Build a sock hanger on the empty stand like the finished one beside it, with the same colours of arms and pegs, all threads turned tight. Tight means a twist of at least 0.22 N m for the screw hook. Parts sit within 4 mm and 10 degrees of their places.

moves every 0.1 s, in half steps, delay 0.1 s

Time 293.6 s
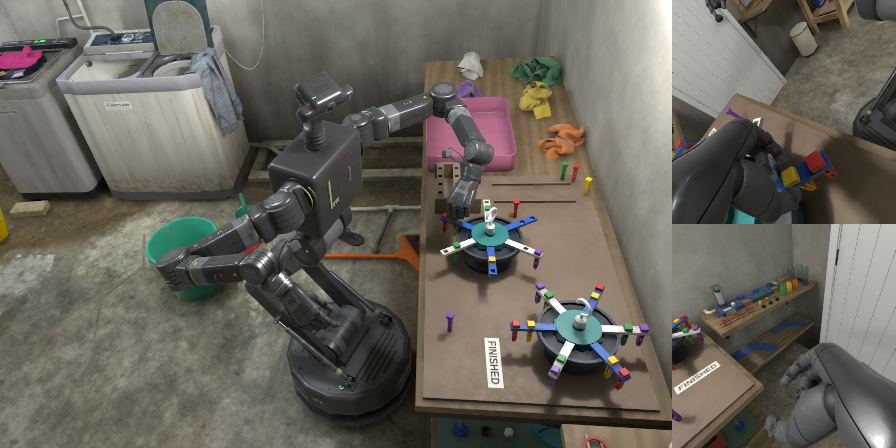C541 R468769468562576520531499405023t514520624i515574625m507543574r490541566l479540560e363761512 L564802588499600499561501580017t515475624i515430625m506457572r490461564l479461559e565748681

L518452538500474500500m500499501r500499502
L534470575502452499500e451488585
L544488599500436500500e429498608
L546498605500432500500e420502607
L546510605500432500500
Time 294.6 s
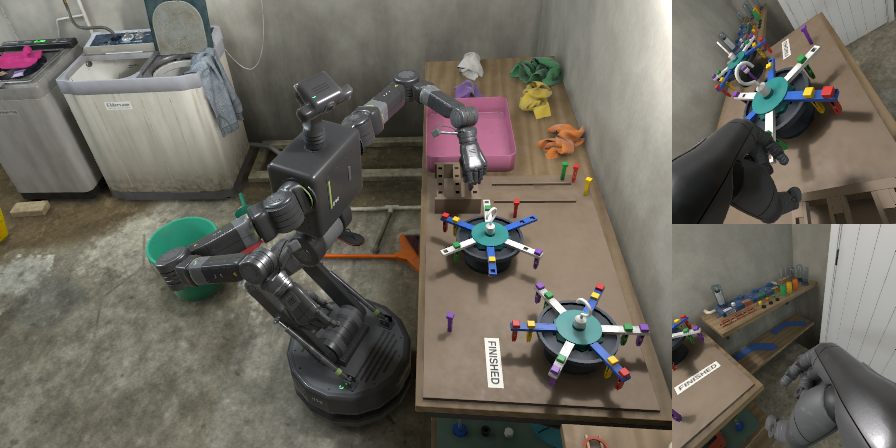C541 R468769469562576520531499405023t514520624i515574625m507543574r490541566l479540560e363761512 L580798626500600499477501597017t515475624i515430625m506456574r490460566l479461559e536750715

L546518600502434499500
L546516600502432499500
L546516600501432502500e451510523
L547516598501434502500e459512517
L540516583502444499500
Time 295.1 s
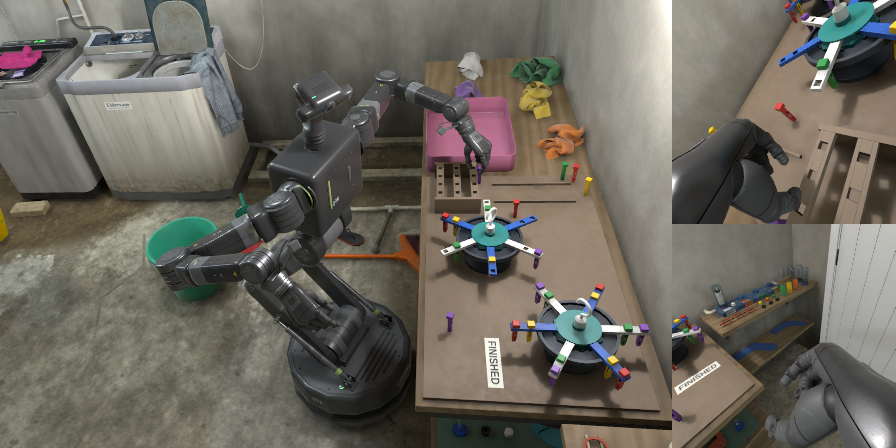C541 R468769469562576520531499405023t514520624i515574625m507543574r490541566l479540560e363761512 L593803654499600500423500564017t515475624i515430625m506456574r490460566l479461559e518753724

L531516565502454499500
L519514540502470499500
L512512521500484500500
hold
L503504501
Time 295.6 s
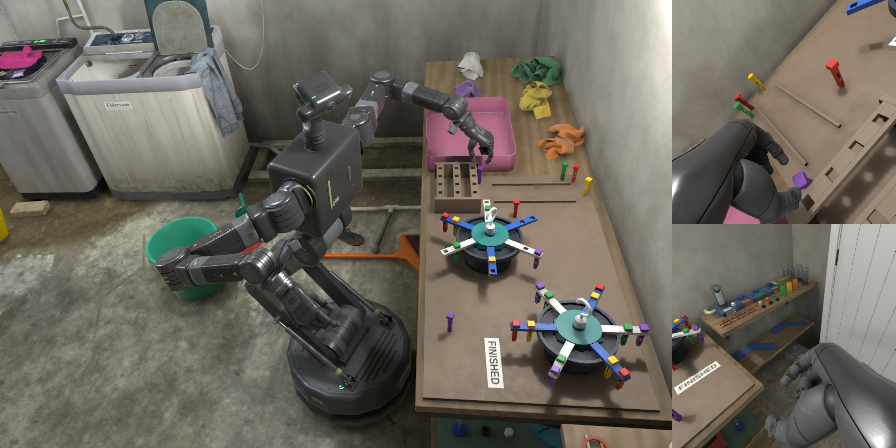C541 R469769469562576520531499405023t514520624i515574625m507543574r490541566l479540560e363761512 L598806667500600500408500539017t515475624i515430625m506456574r490460566l479461559e515753725

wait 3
L501498497
hold
L500496496
hold
L500498496
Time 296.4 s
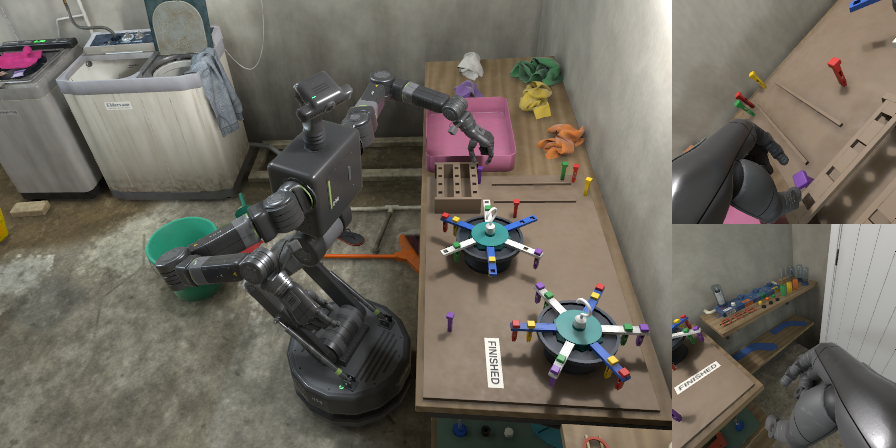C541 R469769469562576520531499405023t514520624i515574625m507543574r490541566l479540560e363761512 L598806667500600500408500539017t515475624i515430625m506456574r490460566l479461559e515753725

hold
hold
hold
L502516499502502499500
L503532501
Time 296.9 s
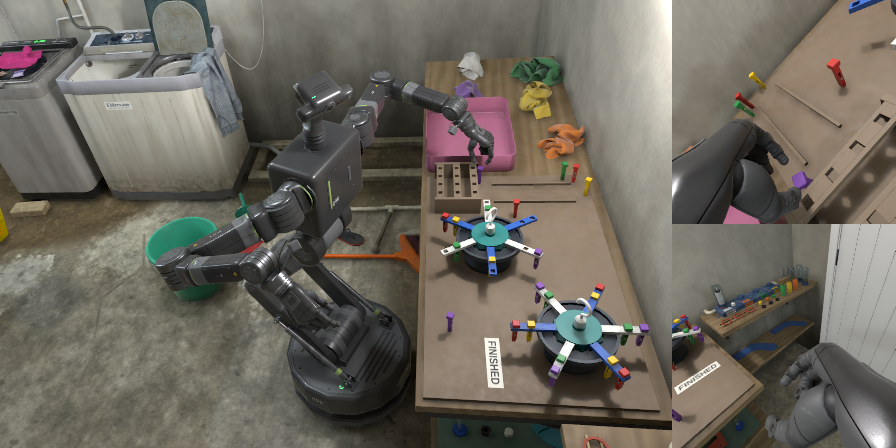C541 R468769469562576520531499405023t514520624i515574625m507543574r490541566l479540560e363761512 L598807666500600500408500539017t515475624i515430625m506456574r490460566l479461559e515753725

L503536501
L502526499
L502516499
L502508499
hold
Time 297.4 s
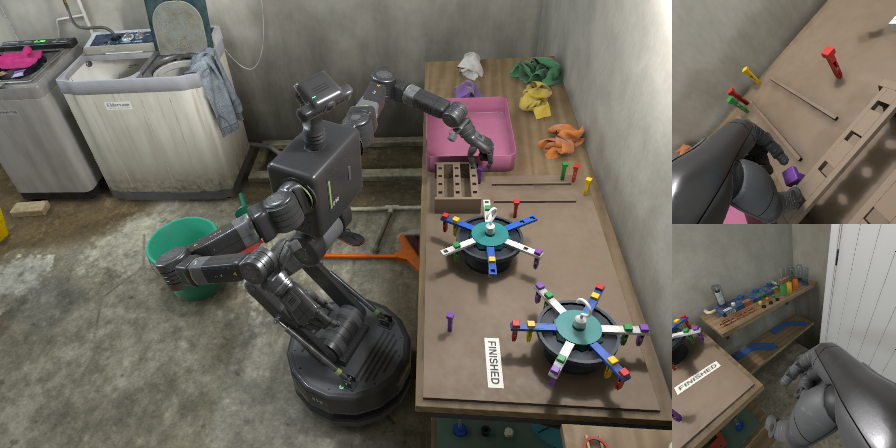C541 R469769469562576520531499405023t514520624i515574625m507543574r490541566l479540560e363761512 L598813667500600501408500540017t515475624i515430625m506456574r490460566l479461559e516752724

hold
L501500497
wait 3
L502500499
hold
hold
Lt500496500i500504500
L500500500
Li500504500
L502500499t500496500i500504500
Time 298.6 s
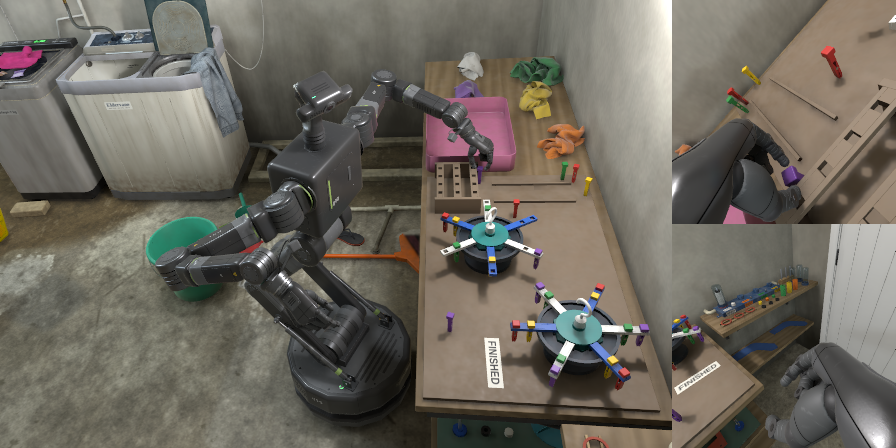C541 R468769469562576520531499405023t514520624i515574625m507543574r490541566l479540560e363761512 L598813667500600501408500540013t515473624i515434625m506456574r490460566l479461559e516752724

Lt500496500i500504500
Lt500496500i500504500
Lt500495500i500505500
Lt500500499i500505500
Lt500497499i500503499
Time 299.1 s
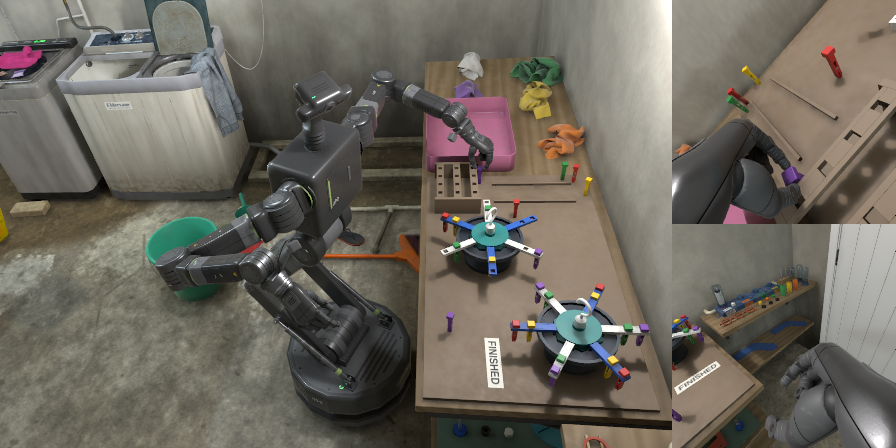C541 R468769469562576520531499405023t514520624i515574625m507543574r490541566l479540560e363761512 L598813667500600501408500540009t515472625i515439626m506456574r490460566l479461559e516752724

Lt500492498i501506498m500500498r500500498l500499498
Lt501487497i502509496m500500497r500500497l501500497
Li502509497m500500497l501499497
L502486499t501487497i502510497m500500497r500500497l501499497
L501460497m500500497r500500497
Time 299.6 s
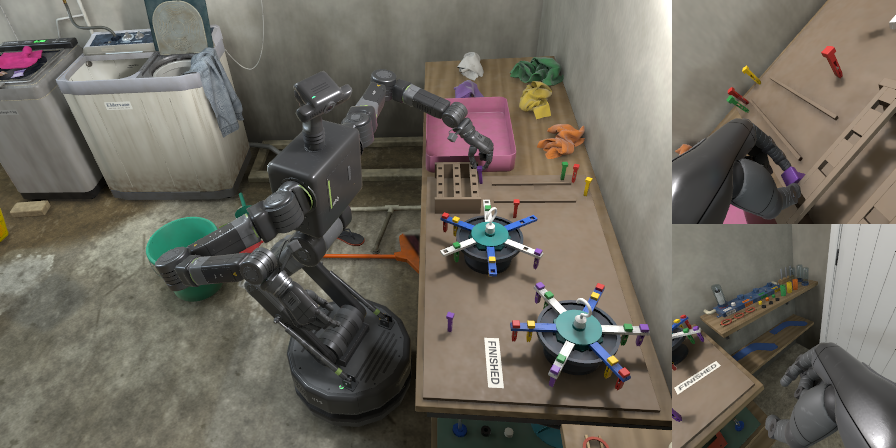C541 R469769469562576520531499405023t514520624i515574625m507543574r490541566l479540560e363761512 L598813667500600501408500539007t516470624i516440625m506456571r490460563l479460556e516752724

L501426497t500488497m500500497l500500498e491508504
L501404497m500500497r500500497l500500498e495512504
L500402483
L498416456500496500500t501490497m500500497r500499497l500499498
L495438425501490502500
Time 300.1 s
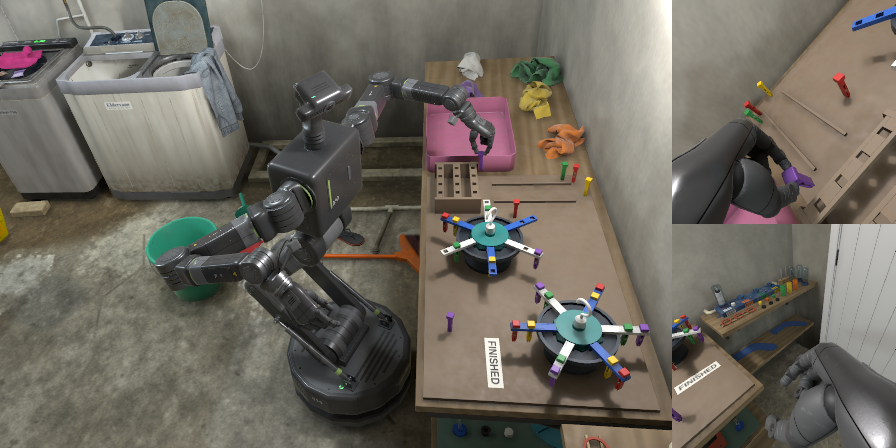C541 R468769469562576520531499405023t514520624i515574625m507543574r490541566l479540560e363761512 L598794665500600500408500539006t515469624i516440625m507456567r491460559l479460553e516754724

L494458404501486502500t502490497m500500497l500499498
L492470394500484500500r499499499
L491476390500484500500
L489476391500486500500
L489476391500486500500m500499499r500499499
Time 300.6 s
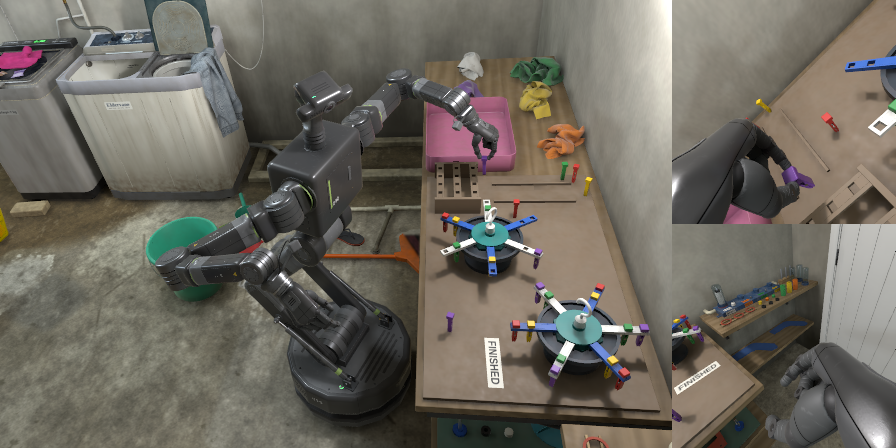C541 R469769469562576520531499405023t514520624i515574625m507543574r490541566l479540560e363761512 L596785641500600501404500528006t515469624i516440625m507456564r490458557l478459551e532750717

L491480390500486500500
L490486388500484500500
L492496398500486500500e577476416
L494508417498488501500e559480424
L496514444500492500500
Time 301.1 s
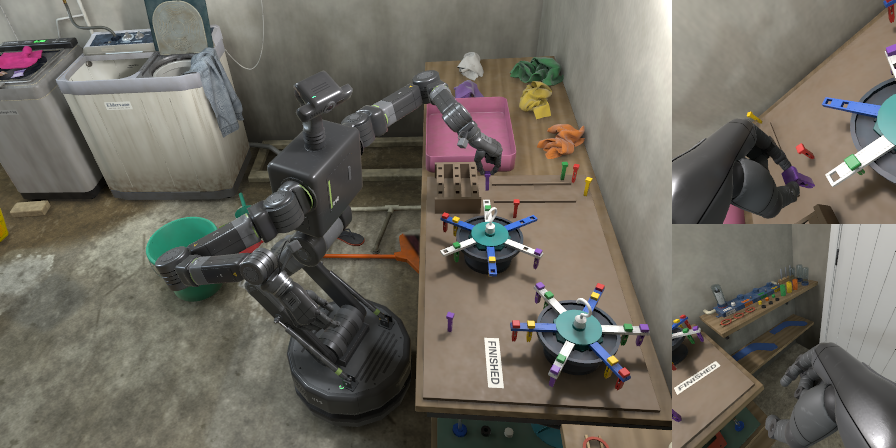C541 R469769468562576520531499405023t514520624i515574625m507543574r490541566l479540560e363760512 L593782613500600501401500515007t515469624i516440625m507455563r490458556l478459551e557743694

L498522471
L500516489500498500500
hold
L503502501498500501500
hold
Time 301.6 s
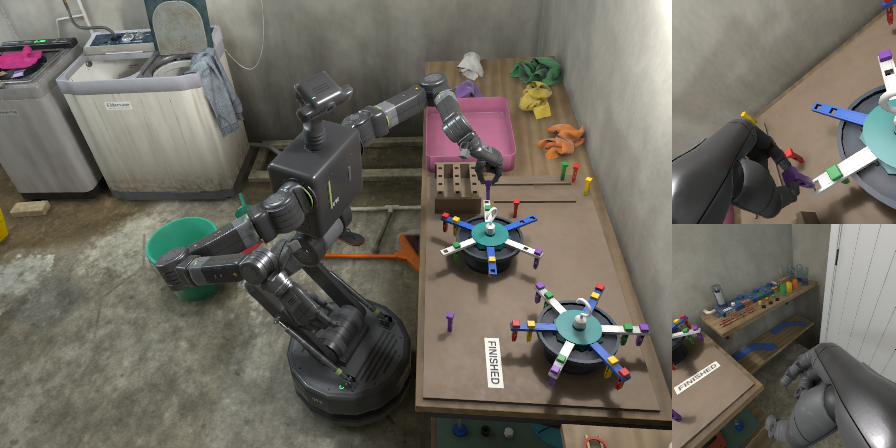C541 R468769469562576520531499405023t514520624i515574625m507543574r490541566l479540560e363761512 L592785609500600501401500513007t515469624i516440625m507455563r490458556l478459551e560743690

hold
L502500499
hold
L502502499501500502500
L504504499501500504500
L504506499500500504500
L504508499
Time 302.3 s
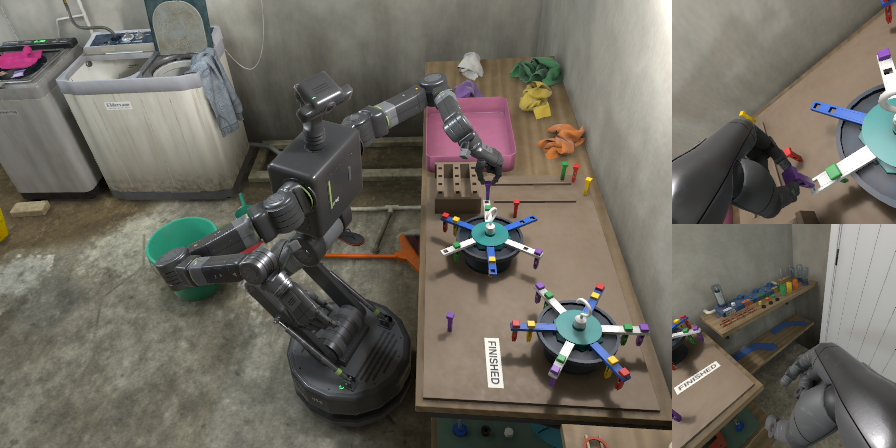C541 R468769469562576520531499405023t514520624i515574625m507543574r490541566l479540560e363761512 L592785609498600501401498513007t515469624i516440625m507455563r490458556l478459551e560744690

L503510501
L503510501
L502512499t503490497r500499499
L502512499
L502510499
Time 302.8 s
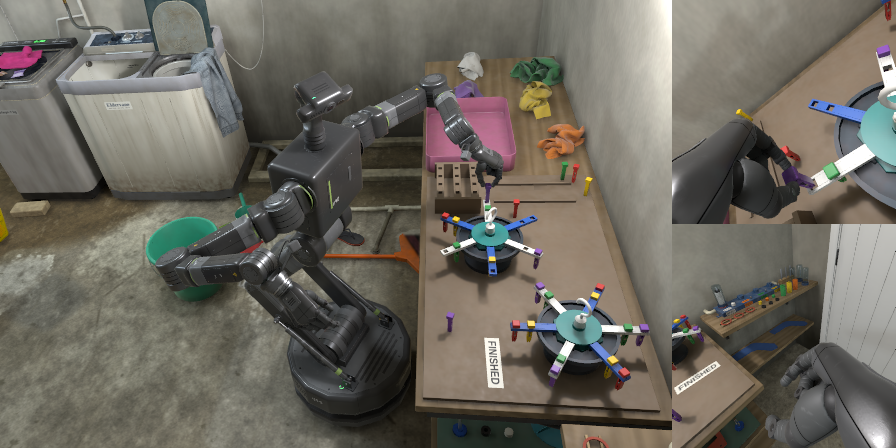C541 R468769469562576520531499405023t514520624i515574625m507543574r490541566l479540560e363761512 L593788609498600500401498513007t516469624i516440625m507455563r490457556l478459551e560744691

hold
hold
hold
L502520499
L502540499
L502554499
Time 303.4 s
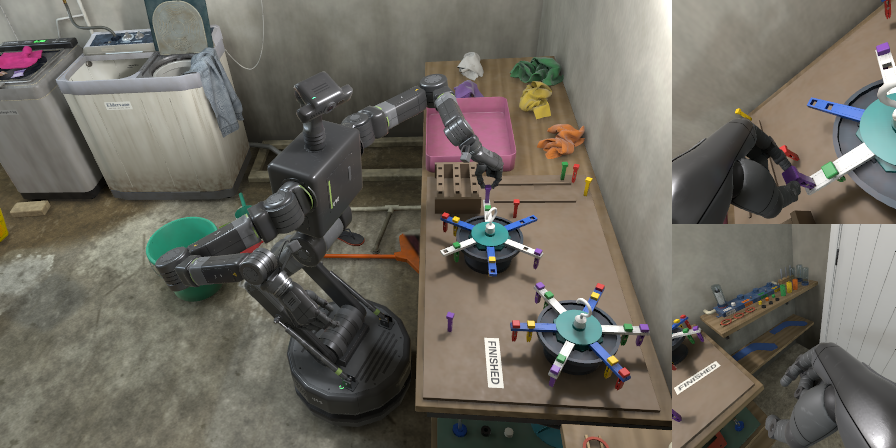C541 R468769469562576520531499405023t514520624i515574625m507543574r490541566l479540560e363761512 L592791609498600500401498513007t517469624i516440625m507455563r490457556l478459551e560746691

L503552501
L503546501t500490498i501511496
L502532499
L502520499
L502510499
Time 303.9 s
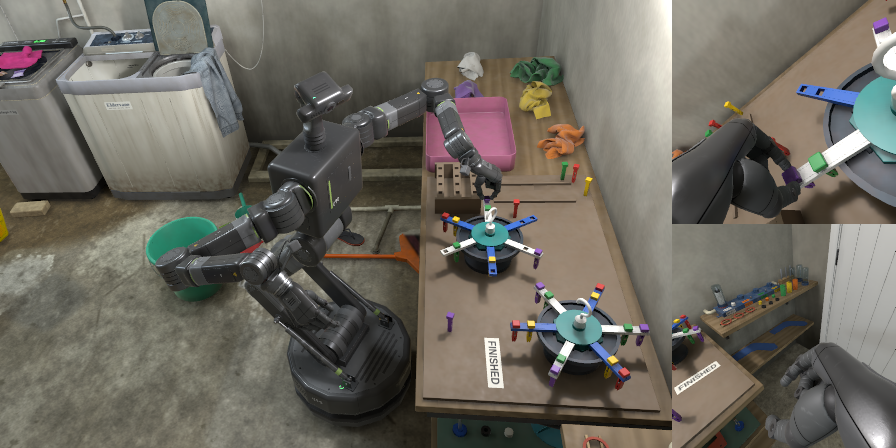C541 R468769469562576520531499405023t514520624i515574625m507543574r490541566l479540560e363761512 L593801609498600500401498513007t516470624i516440625m507455563r490457556l478459551e560749691

hold
L502502499
hold
L502500499
hold
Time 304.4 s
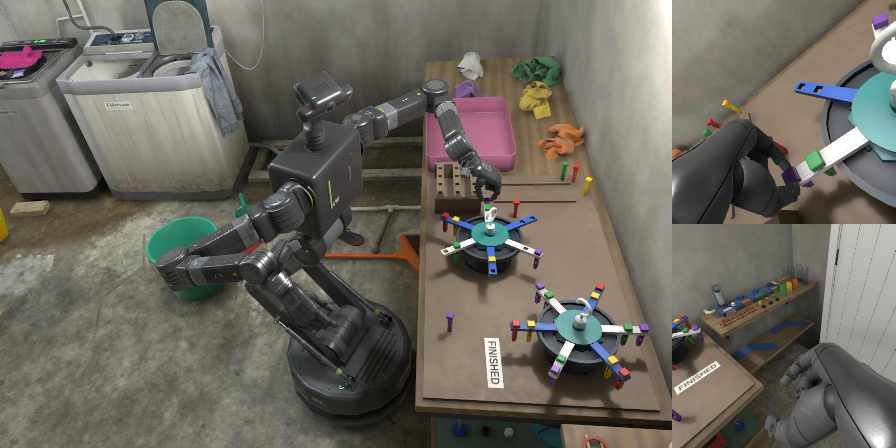C541 R468769469562576520531499405023t514520624i515574625m507543574r490541566l479540560e363761512 L593803609498600500401498513007t516470624i516440625m507455563r490457556l478459551e560750691

Lt501494499i501505499
Lt500499500i500501500
L502498499t500501500i500499500
Lt500502500i500499500
Lt500502500i500498500
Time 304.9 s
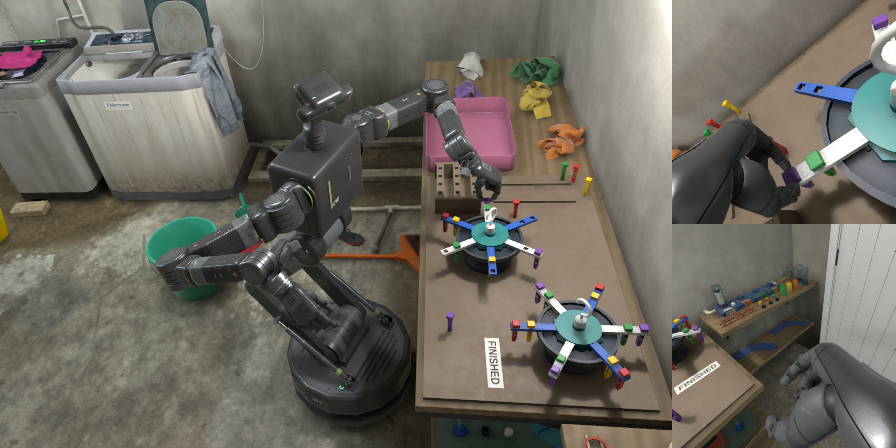C541 R468769469562576520531499405023t514520624i515574625m507543574r490541566l479540560e363761512 L593803609498600500401498513010t515471625i516439625m507455563r490457556l478459551e560750691

Lt500503500i499497500
Lt500504500i499494500m500502503r500502504l500500502
Li500494500m500501503l500501503
Lm500501507r500502507l501502506
Li500498500m500500504
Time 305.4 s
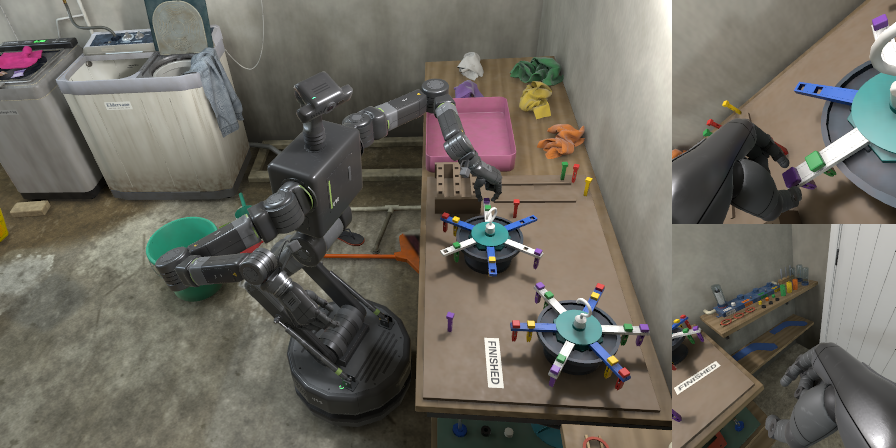C541 R468769469562576520531499405023t514520624i515574625m507543574r490541566l479540560e363761512 L593803608498600500401498513016t515476625i515432625m507456565r490459559l478459553e560750691

Lm500500506r500501504l500500503
Lm500500502r500500502l500500502
Lm500500502r500500502l500500502
L503498501m499500502r500500502
L503482501
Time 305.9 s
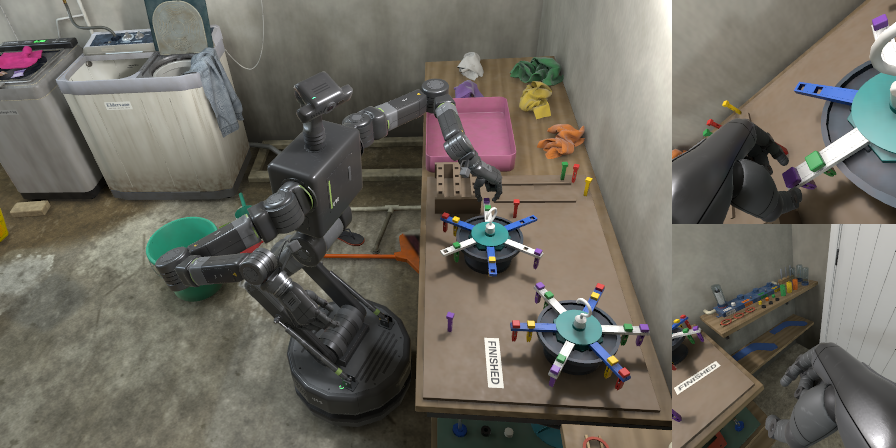C541 R468769469562576520531499405023t514520624i515574625m507543574r490541566l479540560e363761512 L593803608498600500401498513017t515476625i515431625m507456571r490460565l479461559e560750691

L507456502m500500502e499478498
L530448506500502500500m500500502
L572466516501506497500
L602494526501508497500
L611516529499508498500
